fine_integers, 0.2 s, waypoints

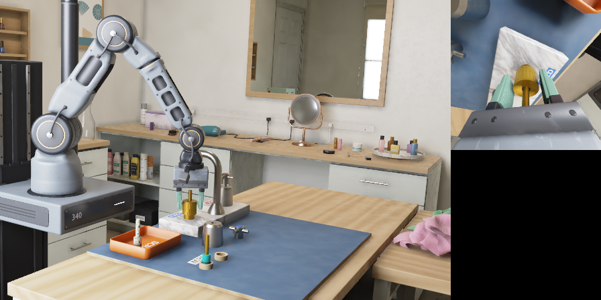R 386 177 85, 0 0 -100, -84 -54 0, 47. Base. Camera 1169 -1075 470, -47 87 -15, 87 48 5
38567,17716,8491,-27571,15034,-69,4737,0,0,0

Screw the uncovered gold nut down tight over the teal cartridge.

38548,17713,8514,-31352,1585,-51,4737,3,1,-3
